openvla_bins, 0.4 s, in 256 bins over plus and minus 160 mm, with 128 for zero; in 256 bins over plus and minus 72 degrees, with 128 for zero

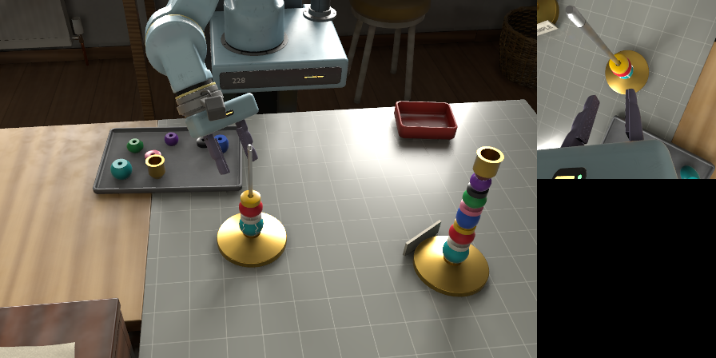R -64 -21 815, 36 92 16, -81 40 -44, 40. Camera 656, 0 -74 -67

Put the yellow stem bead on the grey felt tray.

132 135 110 128 131 131 142
